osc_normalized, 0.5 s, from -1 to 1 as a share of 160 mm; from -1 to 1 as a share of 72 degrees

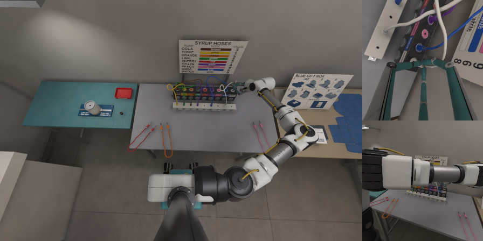R 714 -419 170, 50 32 -81, 87 -13 48, 8, tips 0 -8 198, 8 0 199, -10 10 200. Base. Head 0 68. Camera 32 -12 1169, 37 1 -93, 0 -100 -1

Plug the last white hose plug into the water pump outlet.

[-0.004, 0.002, -0.037, 0.002, 0.002, 0.000, 0.96, 0.000, 0.033, -0.014, -0.031, -0.018, -0.022, 0.035, -0.024, -0.022, 0.000, 0.000, 0.000, 0.000, 0.000]
